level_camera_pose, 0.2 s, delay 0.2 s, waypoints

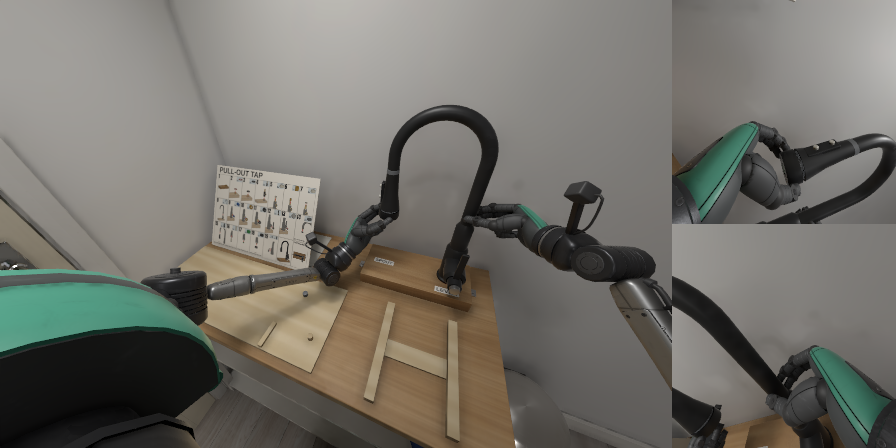R 297 307 418, -68 40 61, 66 -2 75, 19, tips 25 29 124, 23 63 125, 5 62 124, -10 43 56, -22 42 51. L 116 335 495, 82 -56 -10, -13 0 -99, 45, tips 15 -15 125, 24 -75 125, 6 -74 125, -10 -43 56, -22 -42 51. Base. Head 32 31. Camera 1339, -3 59 81, 100 5 0
R574577355432540561566498575019t500500500i500500500m500500500r500500500l500500500 L529584374582444490487500401045t500500500i500500500m500500500r500500500l500500500 B500500500 E500500

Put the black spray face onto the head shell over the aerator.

R574577355432540561567499575004t506542477i497478491m500479487 L529583373578443525531501405031t503477496i499510498m500510497r500501500
